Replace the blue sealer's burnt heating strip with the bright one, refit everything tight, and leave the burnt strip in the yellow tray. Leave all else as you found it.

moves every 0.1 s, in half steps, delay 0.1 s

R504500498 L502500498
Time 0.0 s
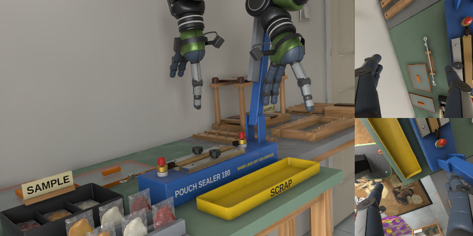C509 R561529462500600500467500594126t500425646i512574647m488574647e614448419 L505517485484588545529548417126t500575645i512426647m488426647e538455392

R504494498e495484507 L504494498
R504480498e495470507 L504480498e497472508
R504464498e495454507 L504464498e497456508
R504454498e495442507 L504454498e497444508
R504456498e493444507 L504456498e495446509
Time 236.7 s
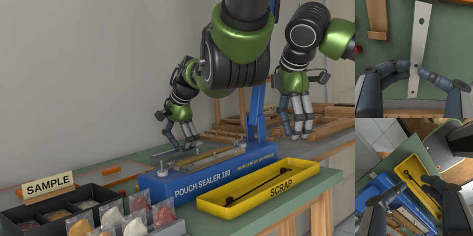C509 R562545455500600500520500402028t500477645i512522646m488522646e641524412 L497564510497600503434496575013t500516628i512486630m488486630e525502410

hold
hold
hold
hold
L500478498
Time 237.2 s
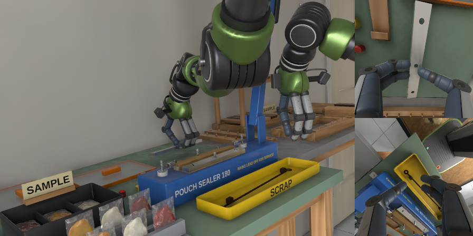C509 R562545455500600500520500402028t500477645i512522646m488522646e641524412 L497562510497600503434496575013t500516628i512486630m488486630e525502410

L500452498
L499420494
L496400482t500485490i500510495m500510495
L486410447
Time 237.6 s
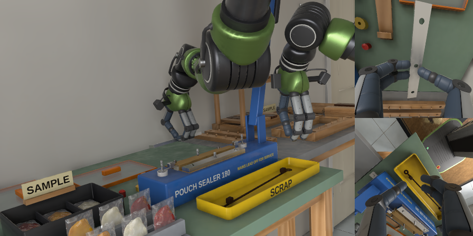C509 R562545455500600500520500402028t500477645i512522646m488522646e641524412 L497555510497600503434496575013t500515628i512486630m488486630e525502410

L475432408498500498500
L467460375
L461474360496500497500
L460484354
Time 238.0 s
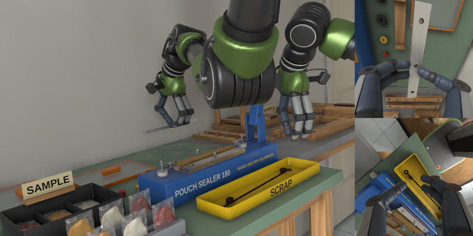C509 R562545455500600500520500402028t500477645i512522646m488522646e641524412 L494544497498600503434496575013t500515628i512485630m488485630e524508402

L458488354496500497500
L460490358
L463490365496500497500
L468492383
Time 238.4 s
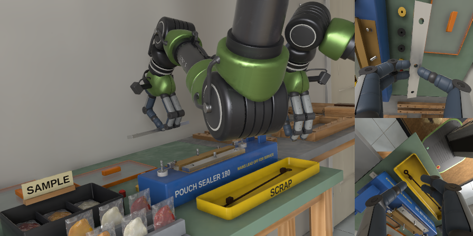C509 R562545455500600500520500402028t500477645i512522646m488522646e641524412 L487542475499600502434498575013t500515628i512485630m488485630e523518386

L474494404
L484498437
hold
hold
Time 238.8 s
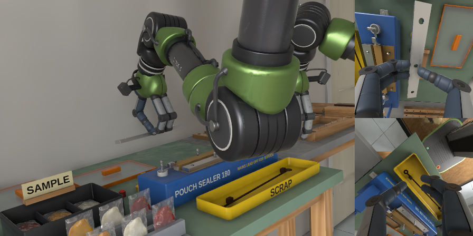C509 R562545455500600500520500402028t500477645i512522646m488522646e641524412 L484540461500600501434500575013t500515628i512485630m488485630e524522375

hold
L500500498
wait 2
L500502498
Re500494500 Le500494502
hold
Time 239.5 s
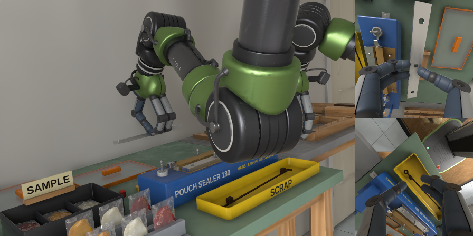C509 R562545455500600500520500402028t500477645i512522646m488522646e641524412 L483540460500600500434500575013t500515628i512485630m488485630e524522374

R502504498e504480498 Le502482498
Re508472497 Le501476496
Re510464497 Le503470492
Re512460497 Le503466492
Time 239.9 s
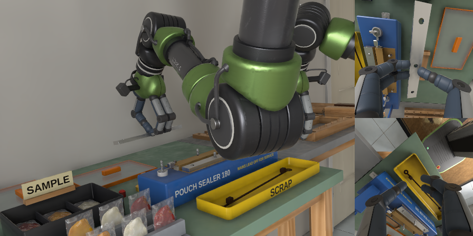C509 R562545455500600500520500402028t500477645i512522646m488522646e642521412 L483541460500600500434500575013t500515628i512485630m488485630e524520373

Re512456497 Le505462489
Re512450497 Le505458489
Re512446497 Le504454487
Re512442497 L502504498e504450487
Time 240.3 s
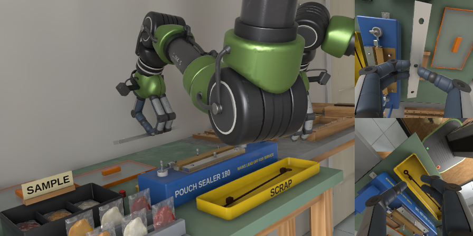C509 R562545455500600500520500402028t500477645i512522646m488522646e644515411 L483540461500600500434500575013t500515628i512485630m488485630e525515372

Re512440497 Le504448487
Re510440497 Le505446489
Re508440497 Lt500485489e505446489
Re506440497 Le503446492
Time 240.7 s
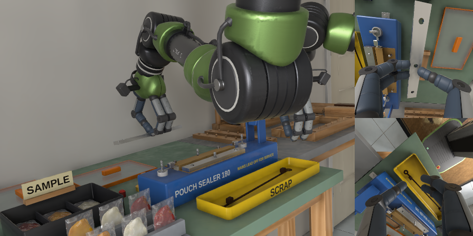C509 R562545455500600500520500402028t500477645i512522646m488522646e646506410 L483541461500600500434500575013t500515628i512485630m488485630e526507369

Re506440497 Le503444492
Re504440498 Le503444494
Re502440500 Le501444494
Re502442500 Le501444496
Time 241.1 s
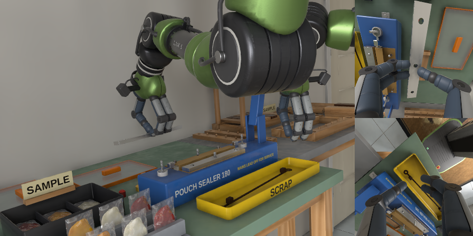C509 R562545455500600500520500402028t500477645i512522646m488522646e647496410 L483541461500600500434500575013t500515627i512485631m488485631e527499368

Re500442500 Le501444496
Re498442500 L502500498e502442498
Re498442500 Le500442498
Re496442500 Le500442500
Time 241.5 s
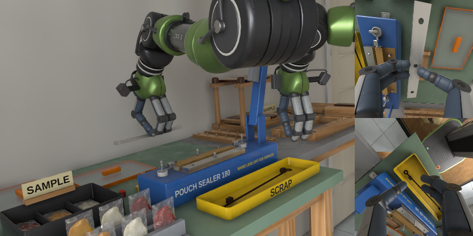C509 R562545455500600500520500402028t500477645i512522646m488522646e647487410 L483541461500600500434500575013t500515627i512485631m488485631e527490367

R500500498e494444501 Le500442502
Re494448501 Le498444502
Re494454501 L500500498e498452502
Re496462500 Le498460502
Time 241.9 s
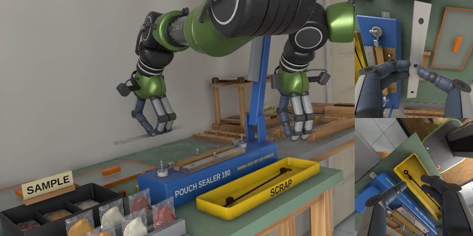C509 R562545455500600500520500402028t500477645i512522646m488522646e646479410 L483541460500600500434500575013t500515627i512485631m488485631e527481367

Re496470500 Le498468502
hold
Re498482500 L502498498e500482502
hold
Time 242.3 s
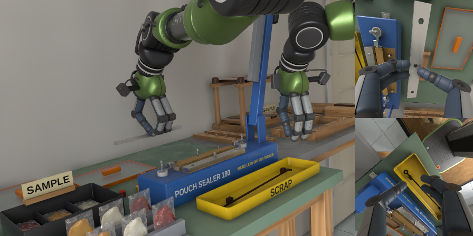C509 R562545455500600500520500402028t500477645i512522646m488522646e646474411 L483541460500600500434500575013t500515627i512485631m488485631e527476367

hold
hold
hold
L504500500500484500500
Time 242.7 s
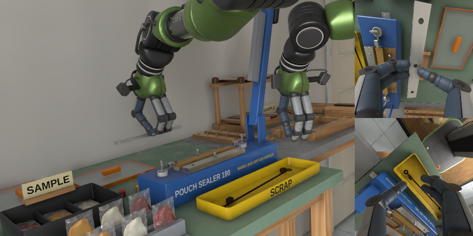C509 R562545455500600500520500402028t500477645i512522646m488522646e645472411 L483541460500600500434500575013t500515627i512485631m488485631e527474367

L510502499500464500500
L516504498500438502500
L520504498500420502500
L524504497502406504500
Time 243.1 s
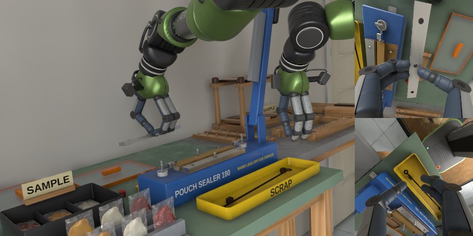C509 R562545455500600500520500402028t500477645i512522646m488522646e645472411 L485541460500600500420500560013t500515627i512485631m488485631e527474368

L526504497505396505500
L528506497507392507500
L528504499511390509500
L528504499513390508500
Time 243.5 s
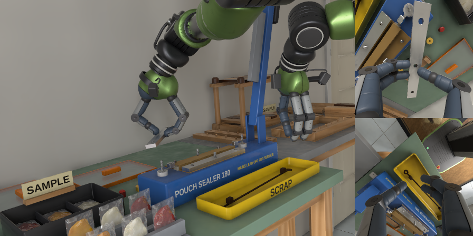C509 R562545455500600500520500402028t500477645i512522646m488522646e645472411 L489542460498600502401498511013t500515627i512485631m488485631e528473373

L528504497515388506500
L528504495517388504500
L528506497518390502500
L528506495518390502500
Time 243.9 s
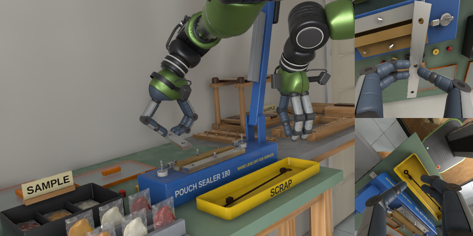C509 R562545455500600500520500402028t500477645i512522646m488522646e645472411 L493543460492599507412496453013t500515627i512485631m488485631e529471380

L528506495520390500500
L528506495522390495500
L528504495523392493500
L528506495525392491500
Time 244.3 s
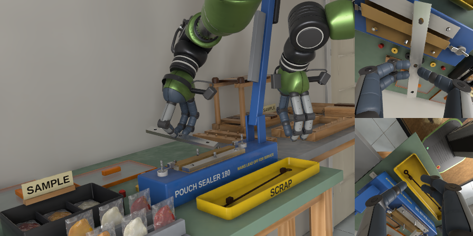C509 R562545455500600500520500402028t500477645i512522646m488522646e645472411 L498543460487598512453505412013t500515627i512485631m488485631e528469385

L528506495525392489500
L526506495522392485500
L526506495520394481500
L526504495515396476500
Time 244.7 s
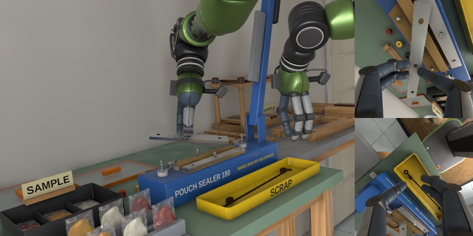C509 R562545455500600500520500402028t500477645i512522646m488522646e645472411 L502544459484597517508519402013t500515627i512485631m488485631e527469385

L524506495507402473500
L518514498490422469500
L510524501474444465500
L504530503465464462500
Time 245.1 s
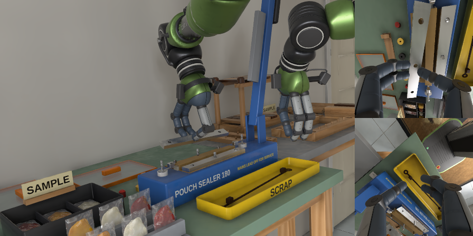C509 R562545455500600500520500402028t500477645i512522646m488522646e645472411 L505546459490599512556516419013t500515627i512485631m488485631e525469384

L502522502472480471500
hold
hold
hold
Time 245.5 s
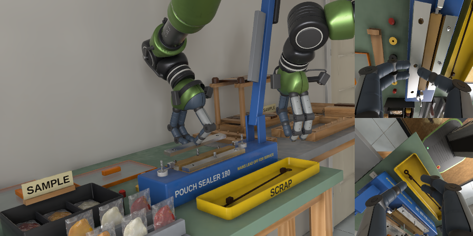C509 R562545455500600500520500402028t500477645i512522646m488522646e645472411 L506549459504600498567496425013t500515627i512485631m488485631e518460398

hold
hold
L498506498
L498510498
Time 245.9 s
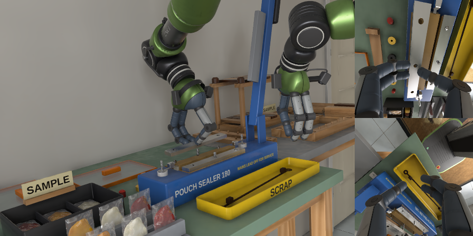C509 R562545455500600500520500402028t500477645i512522646m488522646e646472411 L506549459505600498567495425013t500515627i512485631m488485631e517460398

L498512496
L498510496
L500510498
L500512498
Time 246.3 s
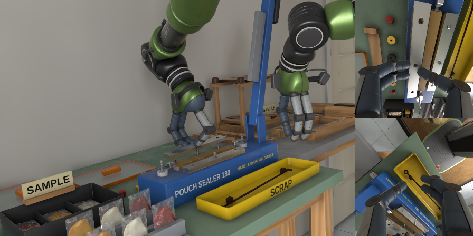C509 R562545455500600500520500402028t500477645i512522646m488522646e645472411 L506550458505600498566495425013t500515627i512485631m488485631e517459399

L500514500
L500514500
L500514498
L500512498
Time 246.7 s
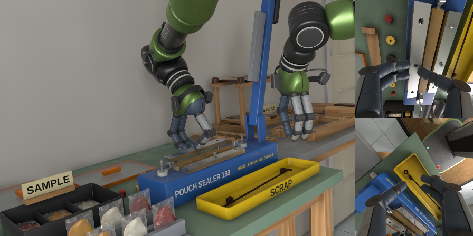C509 R562545455500600500520500402028t500477645i512522646m488522646e646472411 L506552458505600498566495425013t500515627i512485631m488485631e516458400

L500512498
L500510500
L500510500
L500510500
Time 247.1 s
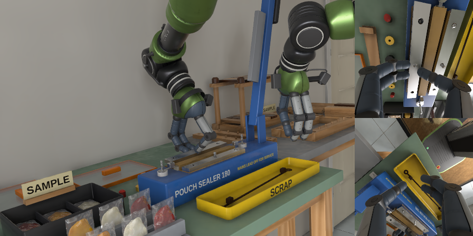C509 R562545455500600500520500402028t500477645i512522646m488522646e646472411 L506554458504600498566495425013t500515627i512485631m488485631e516457401

L500510498
L500510498
hold
hold
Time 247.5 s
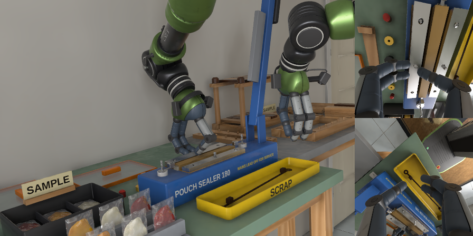C509 R562545455500600500520500402028t500477645i512522646m488522646e646472411 L506555458504600498566495425013t500515627i512485631m488485631e516456403

hold
hold
Lt500492495i500506497m500506497
Lt500500501i500501500m500501500
Lt500502500i500499500m500499500
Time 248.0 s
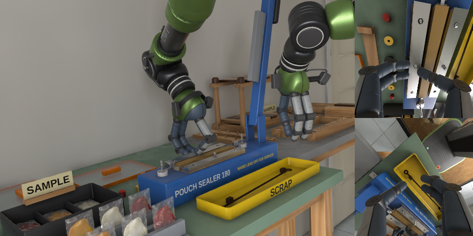C509 R562545455500600500520500402028t500477645i512522646m488522646e646472411 L506555458505600498566495425013t500515627i512485631m488485631e515456403

Lt500503500i500497500m500497500
Lt500503500
hold
hold
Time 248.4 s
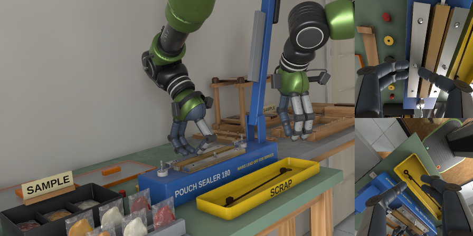C509 R562545455500600500520500402028t500477645i512522646m488522646e645472411 L506555458505600498566495425017t500516627i512483631m488483631e515456403

Lt500502501
L502492500502498500500
L500474500t500503501
L500454500504486503500
L496440502507468507500t500501501i500499500m500499500
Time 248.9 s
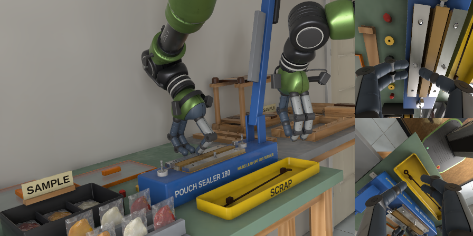C509 R562545455500600500520500402028t500477645i512522646m488522646e646472411 L506554458505600498567495426019t500518627i512482631m488482631e516457401

L494442503507446507500
L493452507502428504500t500500502
L491466507498418500500t500501501
L491474509496416499500
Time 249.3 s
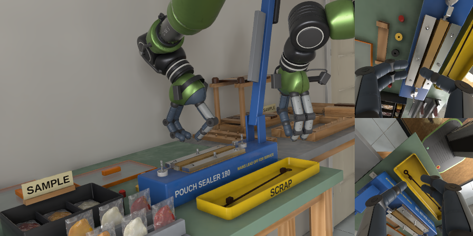C509 R562545455500600500520500402028t500477645i512522646m488522646e646472411 L505545459501600502582500443021t500519628i512481631m488481631e518464391

L491482509496422500500
L493484507498434500500
L497490504498452502500
R502500498 L498494500500472500500
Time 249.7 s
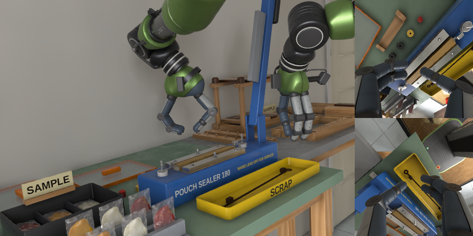C509 R562545455500600500520500402028t500477645i512522646m488522646e645472411 L503541461501600500598499481022t500520629i512481631m488481631e518467386

hold
hold
L500502500500498500500
hold
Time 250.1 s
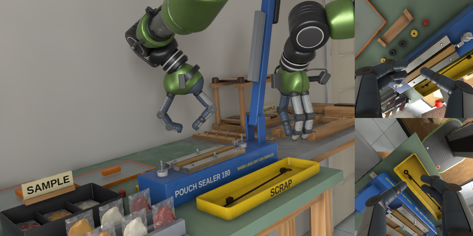C509 R562545455500600500520500402028t500477645i512522646m488522646e646472411 L503540461501600500600499494022t500520629i512481631m488481631e519467385

hold
hold
R500504498 L502502498
Re498490500 Le500488502
Re496480500 Le499476504
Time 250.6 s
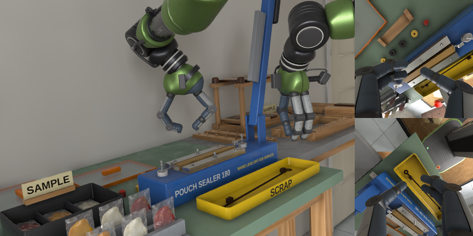C509 R562545455500600500520500402028t500477645i512522646m488522646e646472411 L503540461500600500600500494022t500520629i512481631m488481631e519467385

Re494470501 Le497464506
R502502498e494470501 Le497464508
R502500498e496476500 L500500498
hold
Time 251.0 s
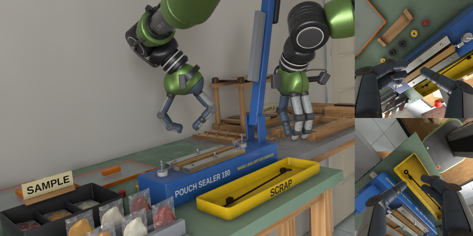C509 R562545455500600500520500402028t500477645i512522646m488522646e645469411 L503541461501600500600499494022t500520629i512481631m488481631e518463386

hold
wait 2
Lt500502502i500498501m500499501
Lt500512511i500488510m500488510
Lt500532518i500469517m500469517
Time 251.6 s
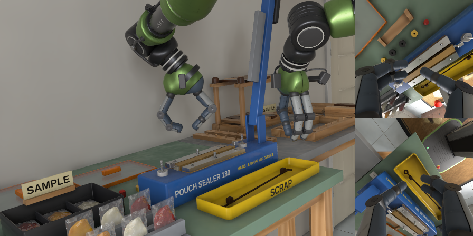C509 R562545455500600500520500402028t500477645i512522646m488522646e644467411 L503540461500600500600500494023t500520629i512481631m488481631e518461386

Lt500545515i500453514m500453514
Lt500540507i500457506m500457506
Lt500524500
Lt500513498i500488498m500488498
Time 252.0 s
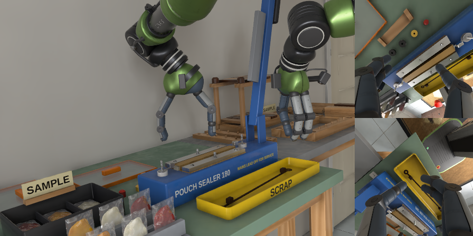C509 R562545455500600500520500402028t500477645i512522646m488522646e644467411 L503540461500600500600500494107t500562648i512438649m488438648e518461386

hold
hold
L500502500500494502500t500492500i500507500m500507500
L498502500500488502500t500488500i500512500m500512500
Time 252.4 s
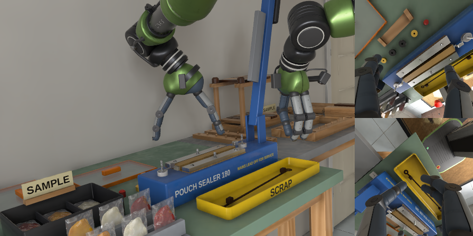C509 R562545455500600500520500402028t500477645i512522646m488522646e644467411 L503540461500600500600500494126t500575646i512427647m488427647e518461386

L496504502500482502500i500511500m500511500
L494504503500478502500t500491499i500510499m500511499
L493504505500472502500t500490499i500511499m500511499
L493504505500468502500t500489500i500511500m500511500
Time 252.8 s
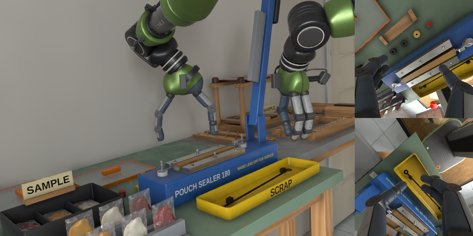C509 R562545455500600500520500402028t500477645i512522646m488522646e644467411 L502541462499600500600501503103t500561646i512441647m488442647e518462385

L491504507500464502500t500489500i500512500m500512500
L491504507500460502500t500488500i500513500m500513500
L491504507500456504500t500489500i500512500m500512500
L489506507500454504500t500489500i500512500m500512500
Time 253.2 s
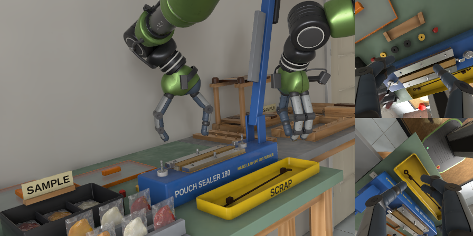C509 R562545455500600500520500402028t500477645i512522646m488522646e644467411 L501541463498600499597502523075t500547646i512455647m488456646e518462384

L489506507500454504500t500488500i500512500m500512500
L487506508500452504500t500488500i500512500m500512500
L489506507498452502500t500488500i500512500m500511500
L489504507498452502500t500495500i500505500m500505500
